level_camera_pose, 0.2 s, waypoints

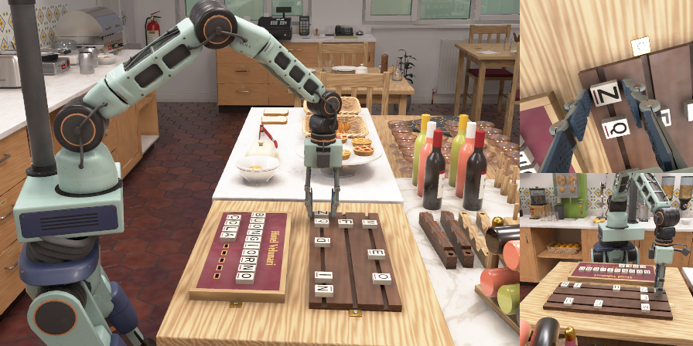R 154 597 1441, 0 100 0, 100 0 -8, 47. Base. Camera 629, 0 33 95, 100 1 0
R539649610500600500600500492047 B500500500

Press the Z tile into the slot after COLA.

R539649610500600500600500492026
